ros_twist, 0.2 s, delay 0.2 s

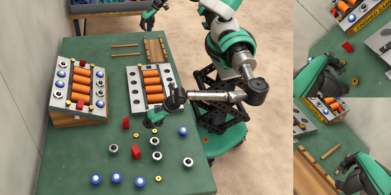R 463 -280 140, 0 0 -100, 97 25 0, 24, tips 15 27 124, 24 66 125, 6 66 126, -10 40 66, -21 39 59. L 525 484 65, 0 1 -100, -100 0 0, 33, tips 15 -22 125, 24 -70 125, 6 -71 125, -10 -40 66, -21 -39 60. Base. Camera 657 1311 1061, -8 -71 -70, -99 12 0

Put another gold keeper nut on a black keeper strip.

right_twist: {linear: {x: 0.000, y: 0.000, z: 0.000}, angular: {x: 0.00, y: 0.00, z: 0.00}}
right_gripper: {position: 0.024}
right_thumb: {thumb_x: 0.000, thumb_y: 0.000, thumb_z: 0.000}
right_index: {index_x: 0.000, index_y: 0.000, index_z: 0.000}
right_middle: {middle_x: 0.000, middle_y: 0.000, middle_z: 0.000}
right_ring: {ring_x: 0.000, ring_y: 0.000, ring_z: 0.000}
right_little: {little_x: 0.000, little_y: 0.000, little_z: 0.000}
left_twist: {linear: {x: -0.014, y: -0.023, z: -0.101}, angular: {x: -0.01, y: -0.04, z: 0.00}}
left_gripper: {position: 0.033}
left_thumb: {thumb_x: 0.000, thumb_y: 0.000, thumb_z: 0.000}
left_index: {index_x: 0.000, index_y: 0.000, index_z: 0.000}
left_middle: {middle_x: 0.000, middle_y: 0.000, middle_z: 0.000}
left_ring: {ring_x: 0.000, ring_y: 0.000, ring_z: 0.000}
left_little: {little_x: 0.000, little_y: 0.000, little_z: 0.000}
cmd_vel: {linear: {x: 0.000, y: 0.000}, angular: {z: 0.00}}
